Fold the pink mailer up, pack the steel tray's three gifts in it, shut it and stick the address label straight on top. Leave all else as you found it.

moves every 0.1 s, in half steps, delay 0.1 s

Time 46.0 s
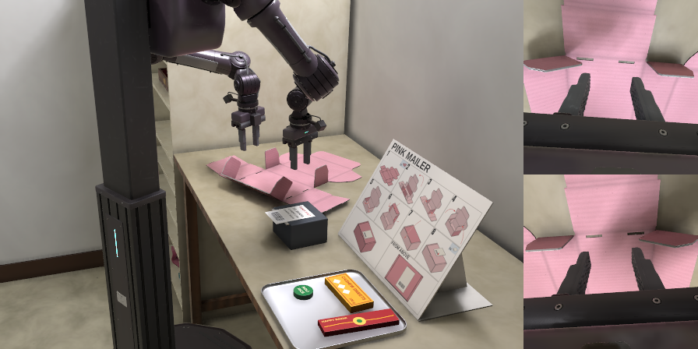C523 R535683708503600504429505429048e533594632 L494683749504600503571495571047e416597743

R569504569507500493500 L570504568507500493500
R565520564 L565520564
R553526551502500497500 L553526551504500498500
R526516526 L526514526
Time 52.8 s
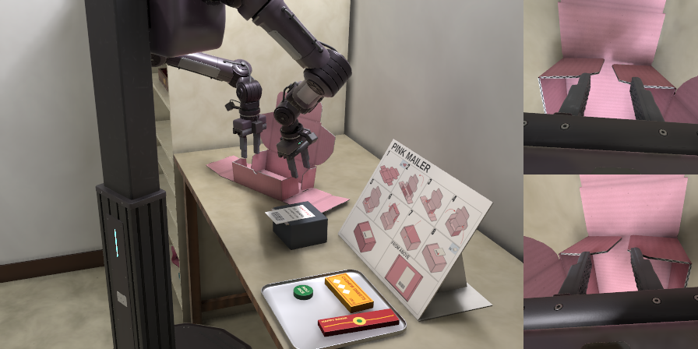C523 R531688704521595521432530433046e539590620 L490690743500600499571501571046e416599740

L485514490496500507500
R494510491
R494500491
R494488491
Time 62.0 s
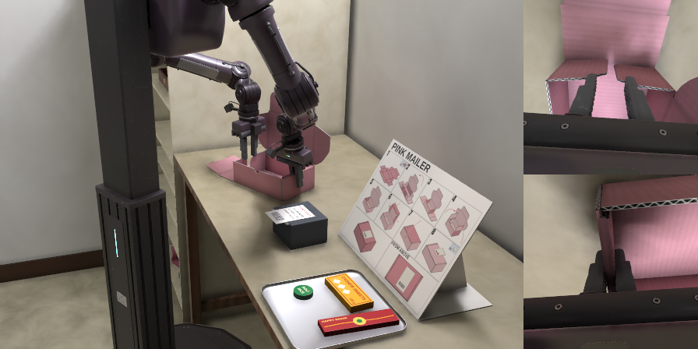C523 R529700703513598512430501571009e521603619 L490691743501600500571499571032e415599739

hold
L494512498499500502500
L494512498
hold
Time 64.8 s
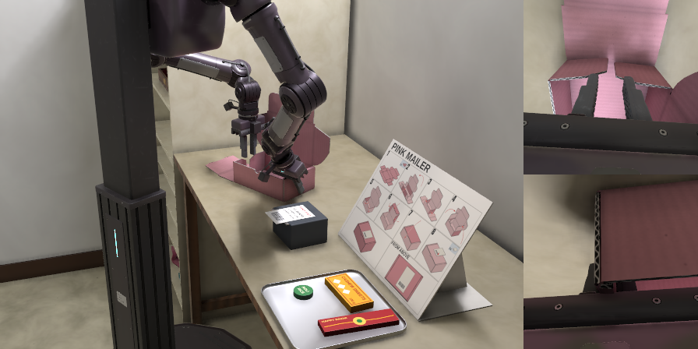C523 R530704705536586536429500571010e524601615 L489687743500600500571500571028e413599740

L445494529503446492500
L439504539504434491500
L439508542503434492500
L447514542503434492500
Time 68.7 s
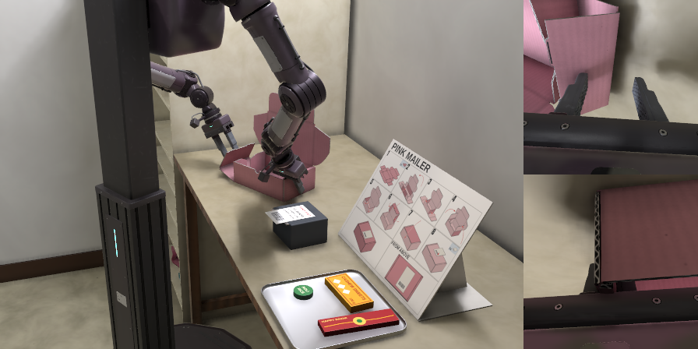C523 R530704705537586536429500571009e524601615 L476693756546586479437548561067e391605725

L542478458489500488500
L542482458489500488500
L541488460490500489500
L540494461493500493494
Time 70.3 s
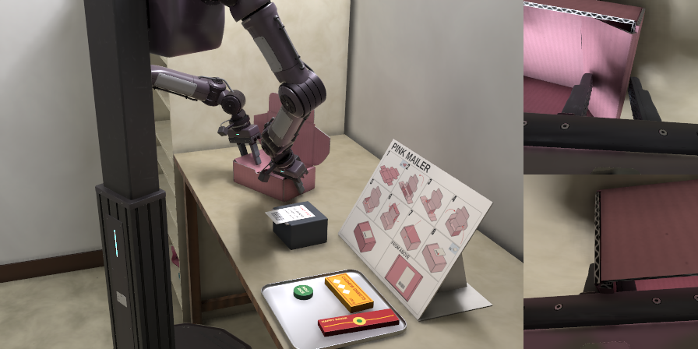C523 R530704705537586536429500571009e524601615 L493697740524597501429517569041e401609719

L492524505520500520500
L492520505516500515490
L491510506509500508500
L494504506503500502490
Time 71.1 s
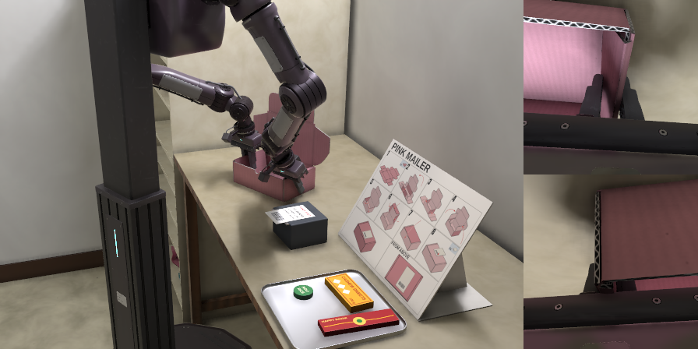C523 R530704705536586537429500571009e524601615 L491700742512598512428500570017e404608721

L493494507502500501492
L496496507502500501493
L497496505500500500493
L497498505500500500493
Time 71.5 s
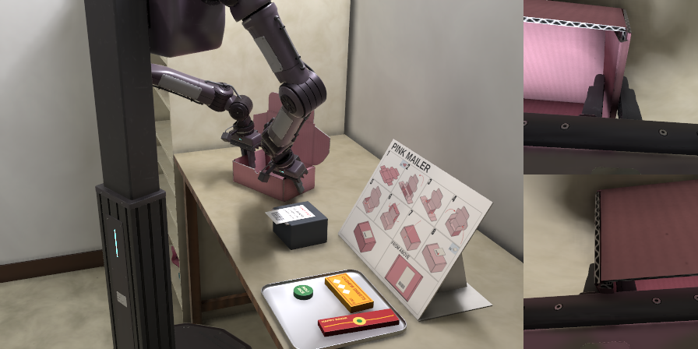C523 R530704705536585537429500571009e524601615 L490700742512598513428500570014e403608721

hold
hold
hold
hold
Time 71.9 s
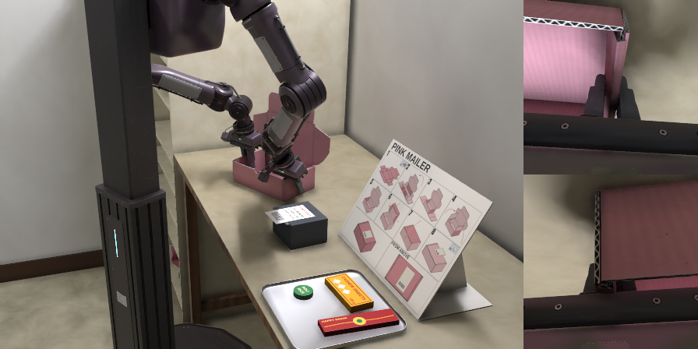C523 R530704705536585537429500571009e524601615 L490700742512598512428500570012e403608721

hold
hold
hold
hold
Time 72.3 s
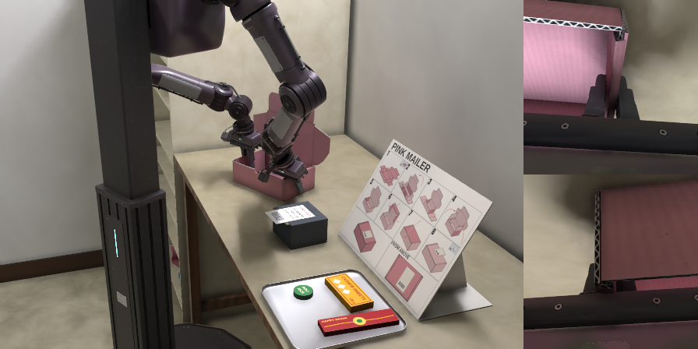C523 R530704705536585537429500571009e524601615 L490700743512598512428500570010e403608722

hold
hold
L499498502500500500495
hold
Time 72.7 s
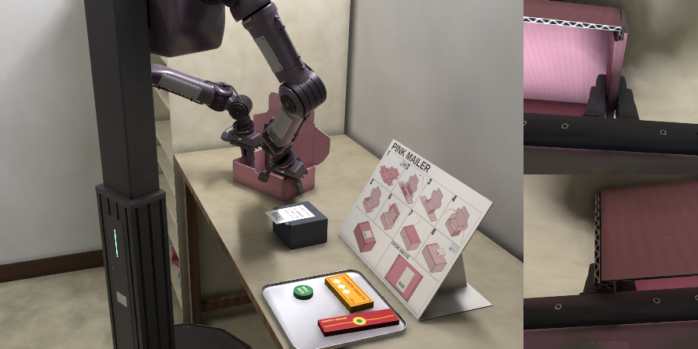C523 R530704705536585537429500571009e524601615 L490700743512598512429500570010e403608722

hold
hold
hold
hold
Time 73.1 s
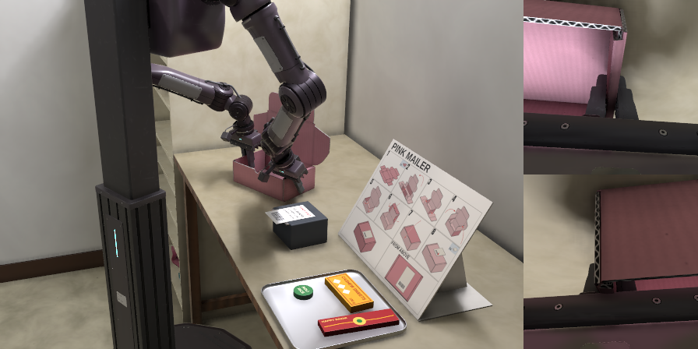C523 R530704705537585537429500571009e524601615 L490700743512598513429500570009e403608722

hold
hold
hold
L498494499
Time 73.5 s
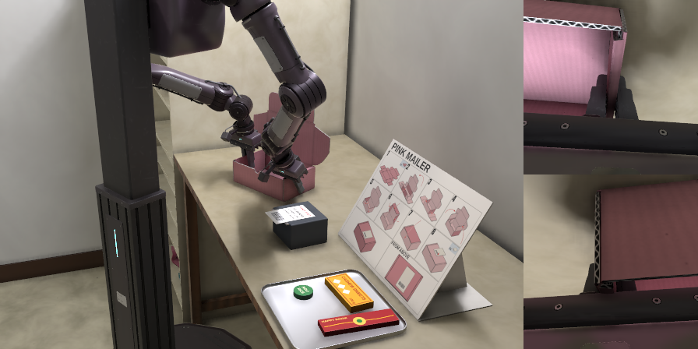C523 R530704705537585537429500571009e524601615 L490700743512598513429500570009e403608722

L498490499
hold
hold
L500496500
hold
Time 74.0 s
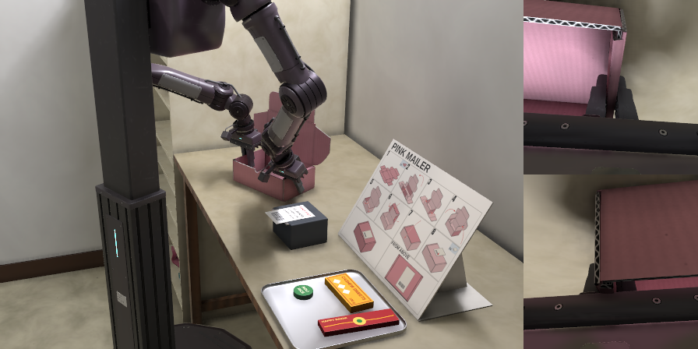C523 R530704705536585538429499571009e524601615 L490699743511598513429499570009e403608722

hold
R501486496 L500478500
R501468496 L500464500
R502472497 L498472499
hold
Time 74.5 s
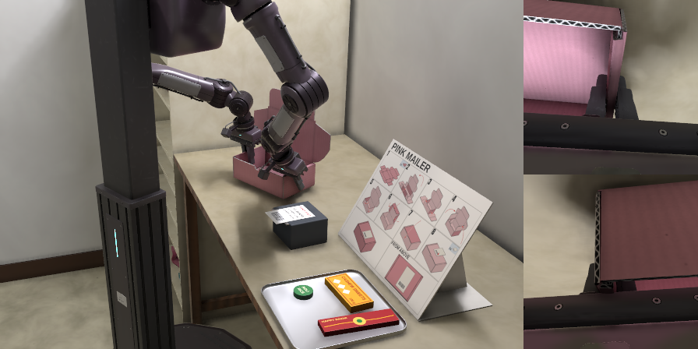C523 R530701705537585538429499571009e526600613 L490695743512598514429499570009e401608721

hold
hold
B499501499
B496505490
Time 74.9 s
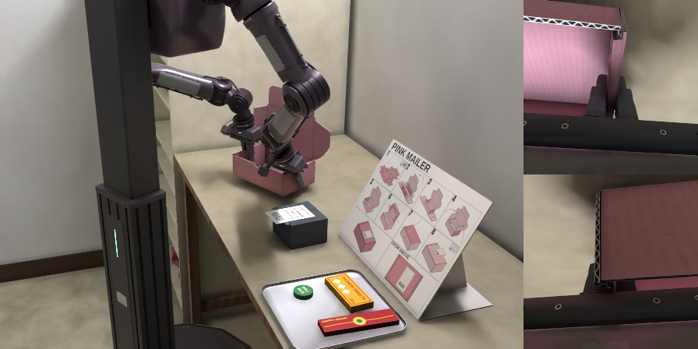C523 R530699705537585538429499571009e526600613 L490694743512598514429499570009e401608721

R499500497 B489514474
B482524457
B477531445
B475535439
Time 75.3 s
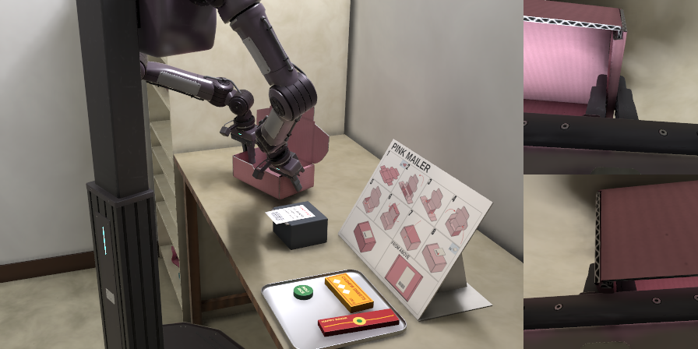C523 R525699695541585533438499579009e510600604 L490694737513598512437499578009e398608727

B474535438
B477531443
B482525454
B488517469
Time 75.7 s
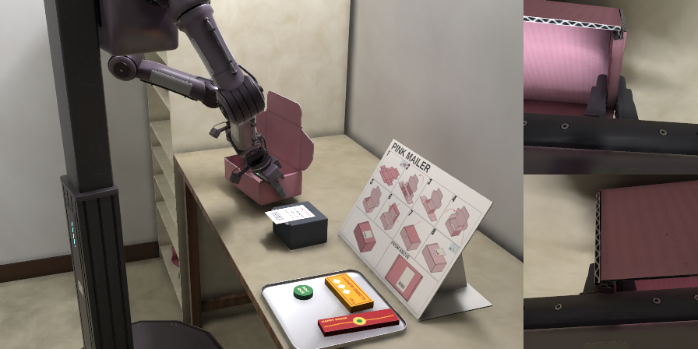C523 R514699682546585526452499588009e484600595 L486694730516598510452499588009e396608734

hold
hold
L503496497
hold
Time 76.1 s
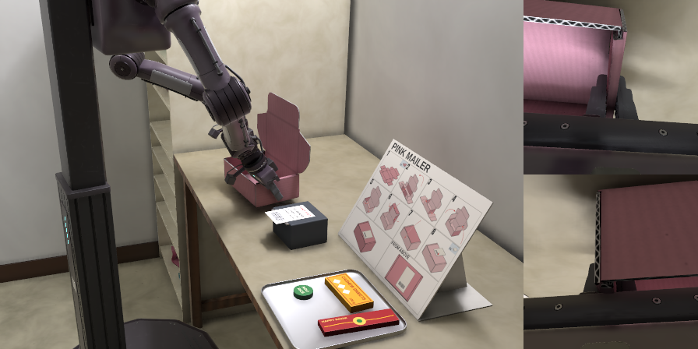C523 R514700681546585525454499589009e481600594 L487695729515598509454499589009e396608736

hold
hold
hold
hold
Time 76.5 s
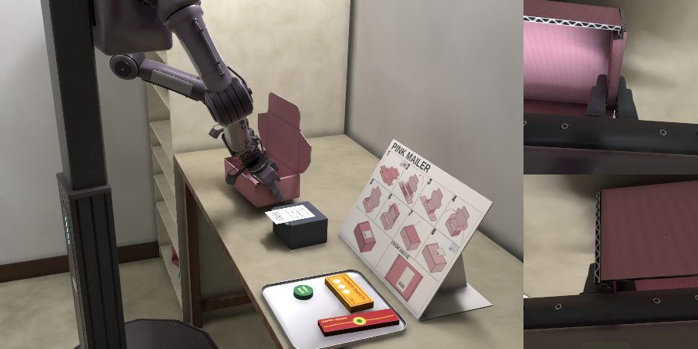C523 R513699681547585525454499589009e481600594 L487694729516598509454499589009e396608736

hold
hold
R498510499500500500507 L498510499500500500507
R496518499 L496520499
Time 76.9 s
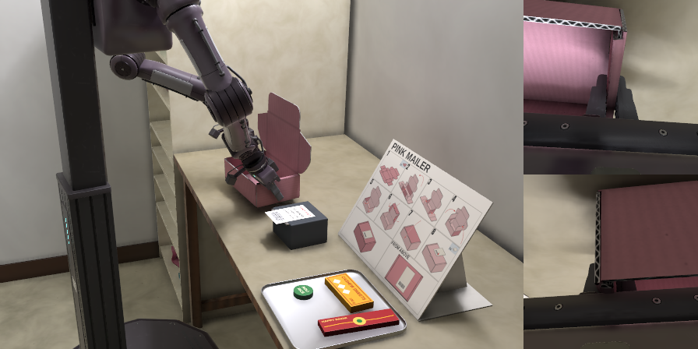C523 R514700680546585525454499589009e481600594 L487695729515598510454498589008e396608736

R498520499 L496518499
R498514499 L500514500501500498500
R498508499 L501514502504500486500
L501514504509500475500
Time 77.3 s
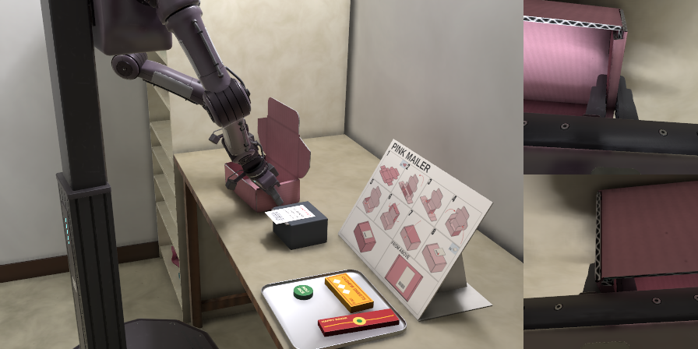C523 R514704680546585525454499589010e480601596 L487699729517598510454499589009e397608736

R498500499 L501514502514498471500
L501516502517498469500
L501520502517500469500
L499522504516500473507
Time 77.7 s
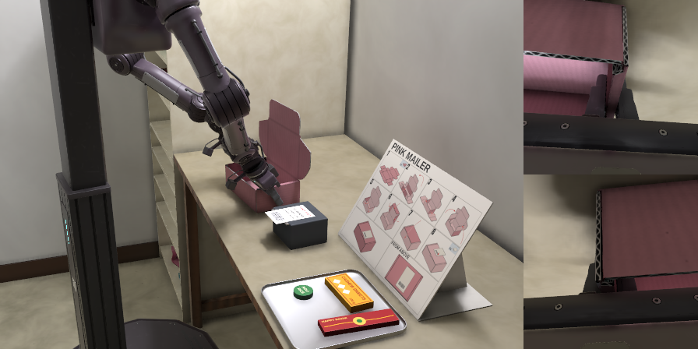C523 R514704680546586523455500589010e480601597 L488702730541589521454500589009e393606742

R501506504 L498522501509498484500
R502512507501496496500 L496524501
R502518507 L496524501
R502522507 L496526499
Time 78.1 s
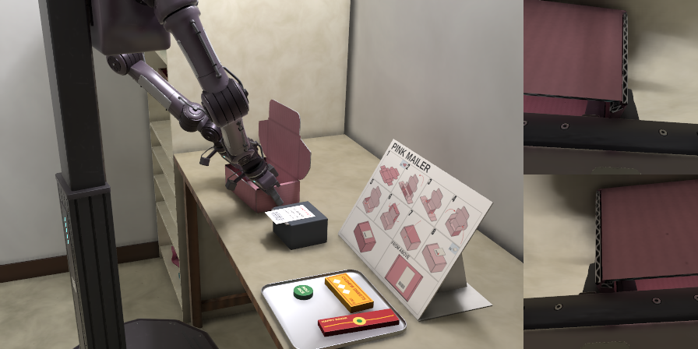C523 R514704681547585523455501589010e480602598 L489704730547585524453501588010e394606741

R503522505 L496526499
R503524505502496499514 L498526499502502499514
hold
hold
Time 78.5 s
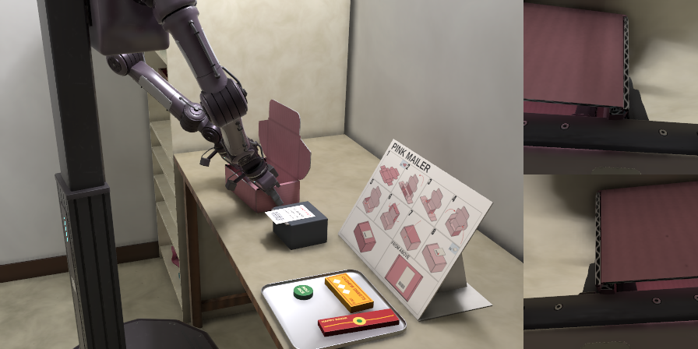C523 R514704681547586523455501589010e480602598 L489704730546586524453501588024e394606740

L498522501
hold
hold
R505522504
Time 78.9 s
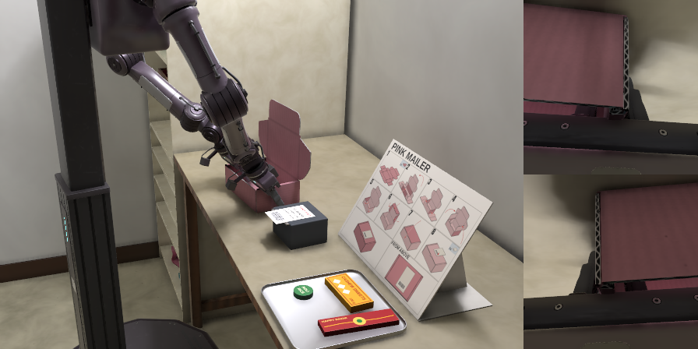C523 R513705681545586524453499588024e480602598 L489705730546586523453501589024e394606741

R505522504
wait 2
R505496504499502498500 L497496503502500501500
R505470504497502503500 L497470503498500506500
R503444505495502511500 L501444498495498511500e486490521
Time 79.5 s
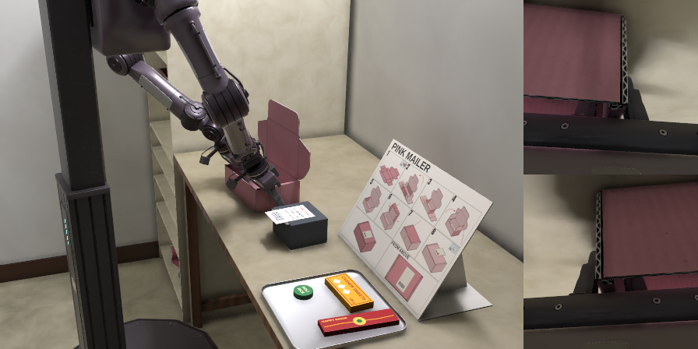C523 R514702682542588523453500588024e480601596 L489702730543588522454500589024e392606742

R494430498488500520500 L494430492490500520500
R489426495487498525500e496496491 L490426491487500525500
R490432497487500525500 L492434492486500527500
R487460509485500525500 L500462484486500527500
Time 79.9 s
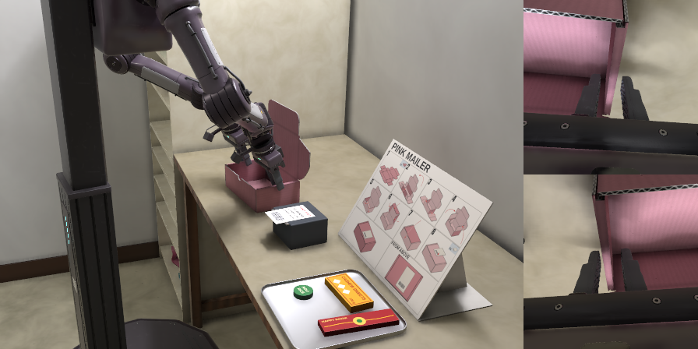C523 R512687681526595514453499588024e479601593 L488687729527595514453500588024e390606741

R483490522485500523500 L507492475487500525500
R486508519491500516500 L506510479
R493516509 L502518492498500506500
R496518499 L497520497
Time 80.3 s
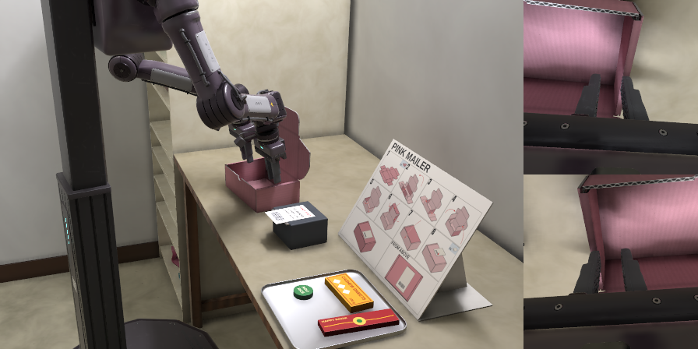C523 R510688685515599508453500588024e476605603 L489688725515599508453500588024e395609733

R497516497 L497516497
R497520497 L496520499
R497524497 L496524499
L496526499
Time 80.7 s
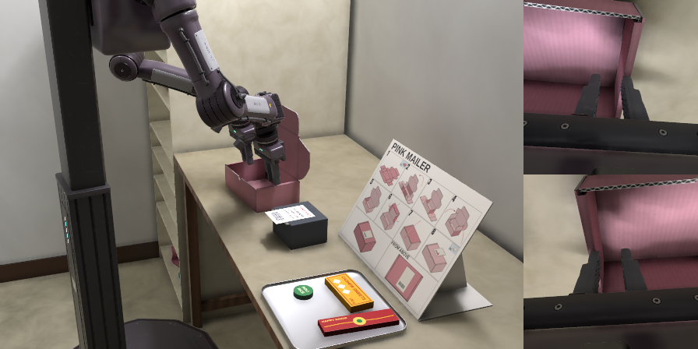C523 R510689685516598508453500588024e477604604 L489688725515598509453499588024e397609733

R497520495 L496522499
R497504495 L496506501
R500486494 L494488500
R501468490 L493468504
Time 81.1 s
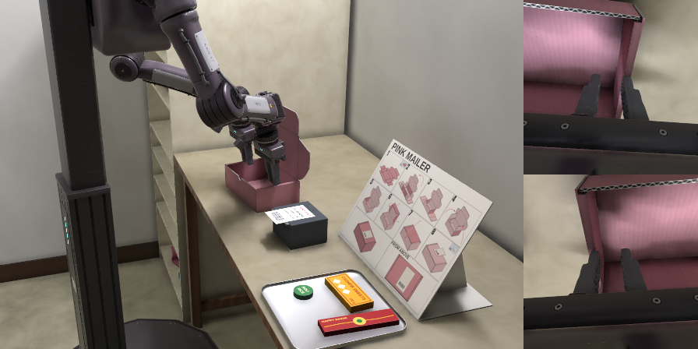C523 R510688685515599507453501588024e476605603 L489688725514599509453499588024e397609733

R502454484 L489452509
R497468487 L488466507
R499486496
hold
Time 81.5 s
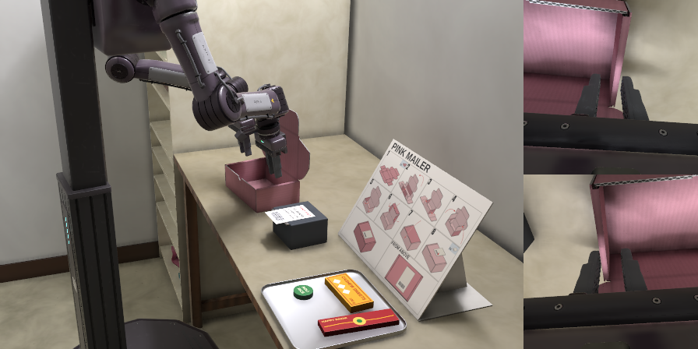C523 R511681682515598508453500588024e474605600 L487681727515599508453499588024e393609731

hold
hold
hold
R495500496
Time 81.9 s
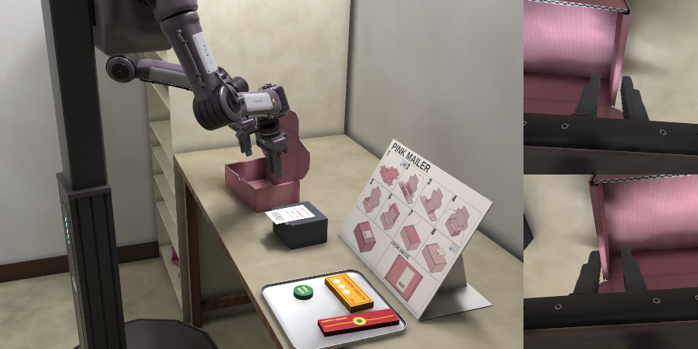C523 R511682683515599508453500588024e474605601 L488682727515599508453500588024e393609731

L494500498
hold
R498500499
hold
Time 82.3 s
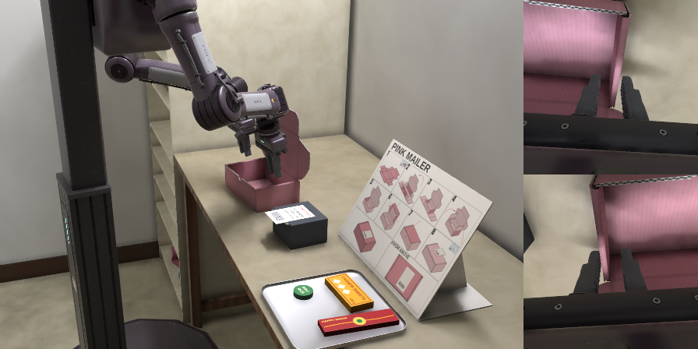C523 R511682683515599508453500588024e474605600 L487682727515599508453500588024e393609731

hold
R513482460498480499540e513490477 L491472525489518489496e476502489
R529466423496458501540e521478452 L480444549477536477500e461504477
R536460406493450502540e526472445 L473438555478542475500
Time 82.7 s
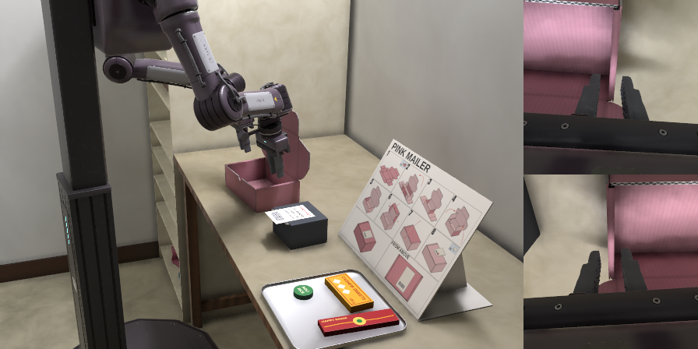C523 R514678675514599509440501580024e476603594 L486676732524597498466511593024e387610729

R534462406493450502540e527468447 L476442549487542473500
R536466406493452502540e528462443 L482450545504540472496e462490519
R534472406493454502528 L483456539521536468500e432482527
R533480401495462503500 L487458534528534466496
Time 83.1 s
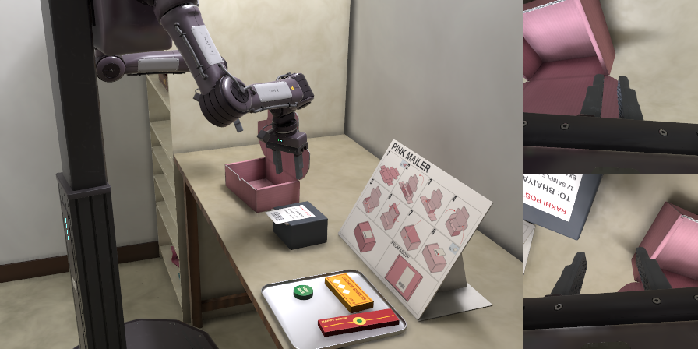C523 R522671654509599508416503553071e481595581 L482665742541590490498512599016e377607731

R530490398495468503500 L487456532530532465500
R530494398496468501500 L487456532530532465497
R529496400496468501500 L487458532528532464500
R531496401496470501500 L489458534528532464497
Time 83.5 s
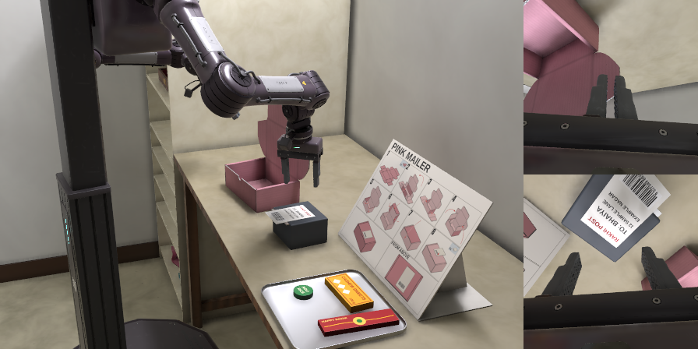C523 R528669635506600507406504533071e482587571 L480656748560580495520491597008e364601736

R531498401498470501500 L489458534530532465500
R529496400498470501500 L489458534530534465500
R528496400496470501500 L490462530527530468500
R529496400496470501500 L493476519516518479500
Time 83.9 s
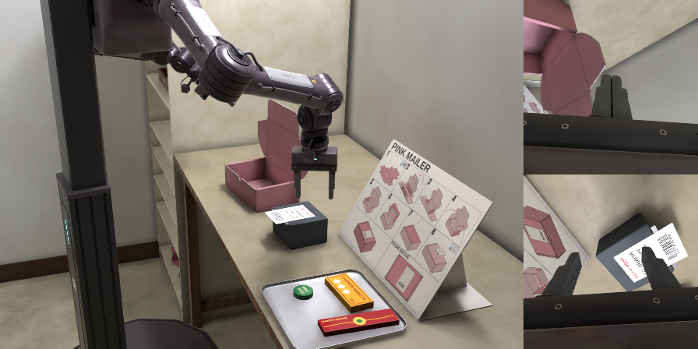C523 R536669610503600505400503508071e483573559 L477646756579561494538459583000e350591741

R531498401496470501500 L496492507
R531496401496470501500
R529496400496470501500
R529496400496470499500
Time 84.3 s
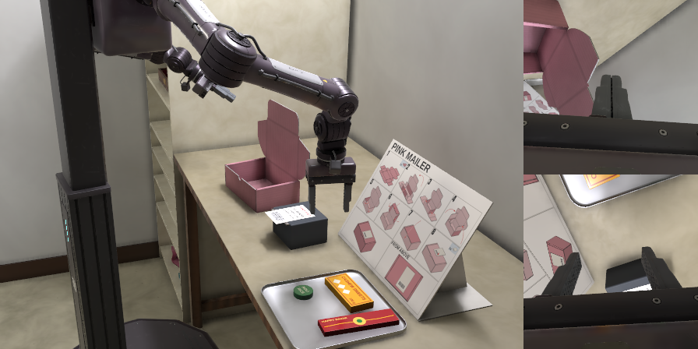C523 R543668588501600503401501485071e484566555 L477645757581559493539456581000e350590741

R527498402496470499500
R526506404496472501500
R527518408498476501500
R525542418498486499500
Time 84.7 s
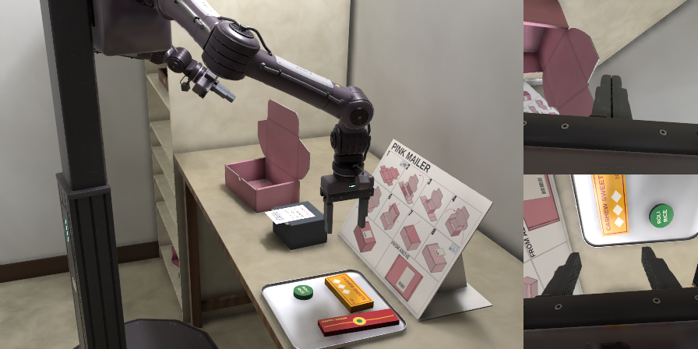C523 R549670569500600501406500466071e485563555 L477645757581559493539456581000e350590741

R521558431
R511540461498498499500
R501512490
hold
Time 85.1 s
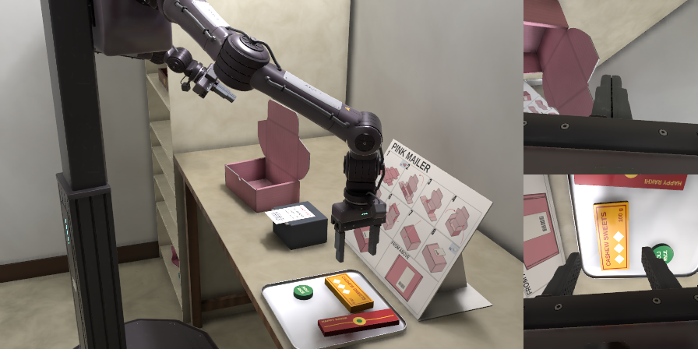C523 R553679557500600500408500462071e490570562 L478645757581559493539456581000e350590741

hold
hold
hold
hold
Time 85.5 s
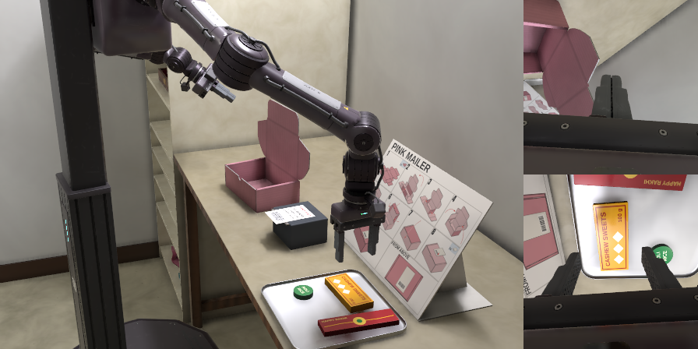C523 R553679557500600500408500462071e490570562 L477645757581559493539456581000e350590741

R499498504
hold
hold
hold
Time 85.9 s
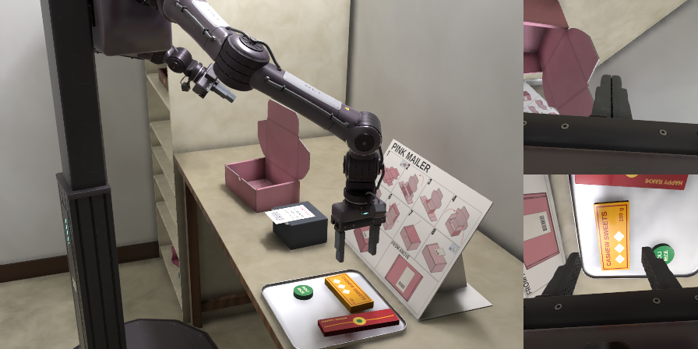C523 R553679557500600500408500462071e490571562 L477645757581559493539456581000e350590741

hold
R498502499 L498504499
R498514501e501518502 L498516499e504520495
R498532501e501536502 L498532501e502538494
R498544501e503546505 L498544501e502546499
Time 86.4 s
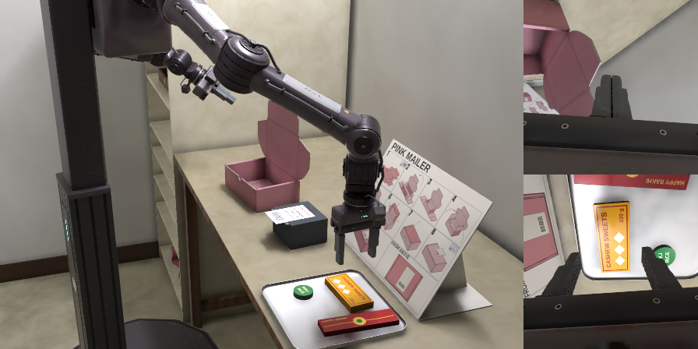C523 R553683557500600500408500462071e490575563 L477649757581559493539456581000e350594740

R498546499e504548507 L498550501e502544501
R498544501e503546505 L498548501e502542501
R498538501e501542502 L496540501e500542500
R498526501e498534493 L496526501e498540501
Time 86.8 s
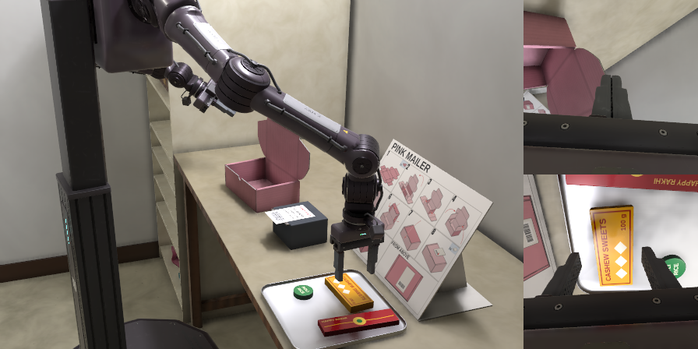C523 R553692557500600500408500462071e490582563 L477659757581559493539456581000e350602740

R496510499e498518493 L496512501
hold
hold
hold
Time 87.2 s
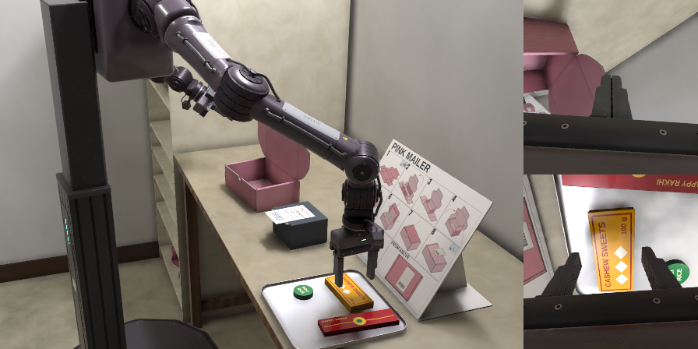C523 R553695557500600500408500462071e490586562 L477661757581559493539456581000e350607741

hold
R497530495500502500500
R494558490500504500500 L498498499
R495554495
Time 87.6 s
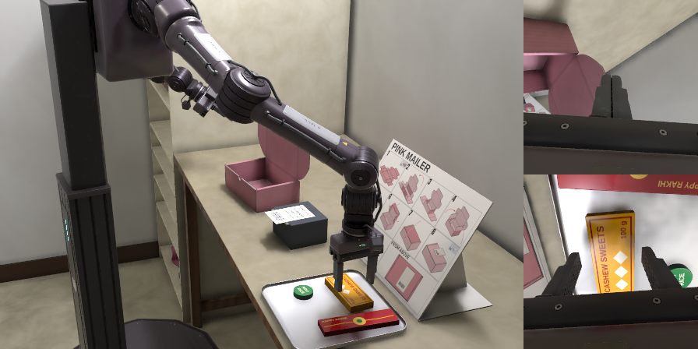C523 R553699556500600500407500463071e491588564 L477661757581559493539456581000e350607741

R499534498
R498514501 L498500501
hold
hold
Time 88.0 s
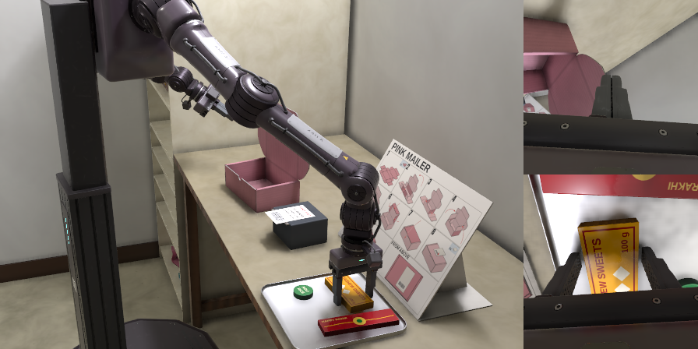C523 R553706556500600500407500464071e495593573 L477661757581559493539456581000e350607741

R498498499500500500460
R498498499500500500460
R498498501500500500460
hold
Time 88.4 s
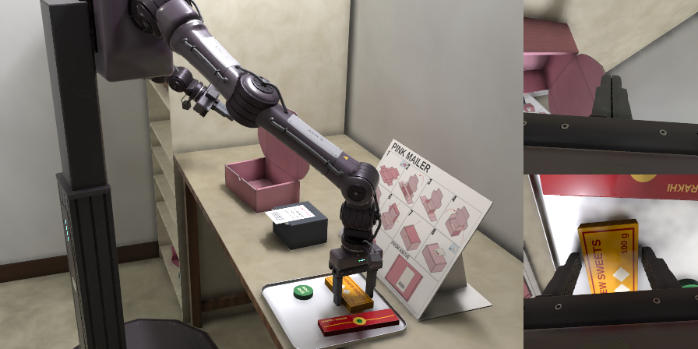C523 R553706556500600500407500463071e495593573 L477661757581559493539456581000e350607741

hold
R496498501500500500460
R496496501500500500490
R498486501500500500490
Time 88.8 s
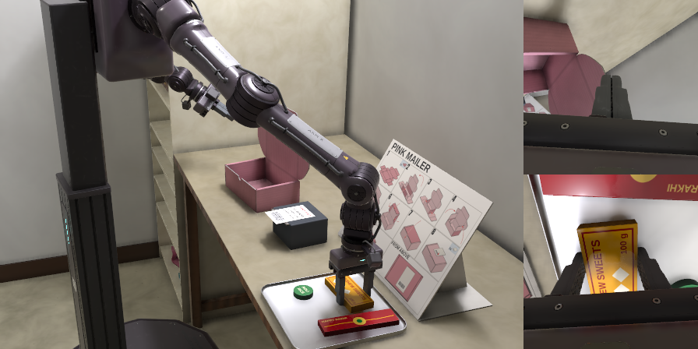C523 R553706556500600500407500463057e495593574 L477661757581559493539456581000e350607740

R498472501501500498490
R496452501
R496440501500500500500
R496456501
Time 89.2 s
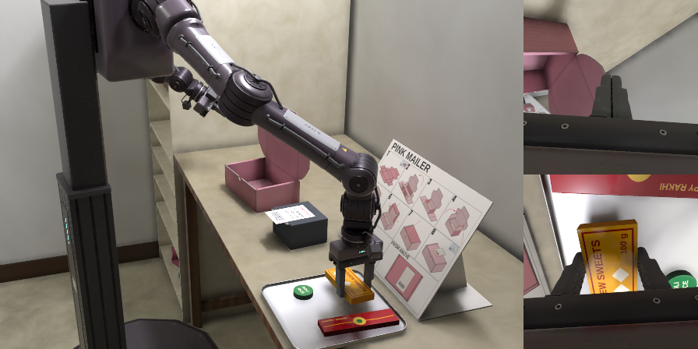C523 R553697556500600500407500463057e490588564 L477661757581559493539456581000e350607740

hold
hold
R499498502
hold
